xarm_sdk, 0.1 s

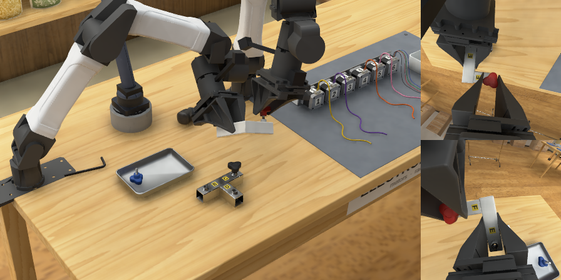R 325 61 144, 84 -31 -45, -15 -92 36, 25. L 331 120 171, 10 -30 -95, 18 94 -28, 28. Camera 1216 -700 986, -63 49 -60, 60 80 2
right.set_servo_cartesian([325.0, 61.1, 144.4, 141.8, -54.6, 23.7])
right.set_gripper_position(279)
left.set_servo_cartesian([331.5, 119.8, 170.6, -163.3, 8.6, 171.7])
left.set_gripper_position(322)

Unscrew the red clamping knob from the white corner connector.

right.set_servo_cartesian([325.0, 61.1, 144.4, 141.8, -54.7, 23.6])
right.set_gripper_position(165)
left.set_servo_cartesian([331.7, 119.4, 170.9, -153.8, 3.6, 185.0])
left.set_gripper_position(293)
